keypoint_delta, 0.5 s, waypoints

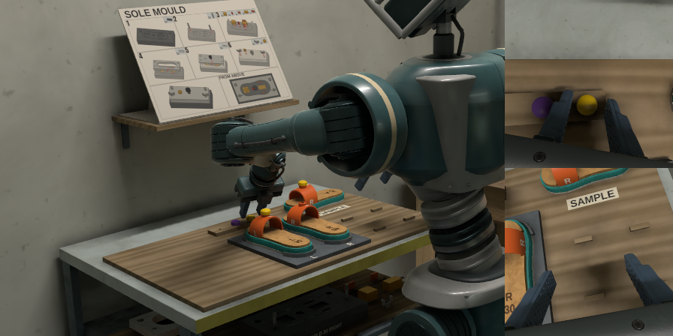R 271 533 1911, -36 82 44, 78 1 63, 80. L -30 614 1967, -24 81 53, 91 0 42, 37. Base. Camera 661, -1 25 97, 100 4 0

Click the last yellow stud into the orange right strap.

R500500500 L499509503500499501500499501
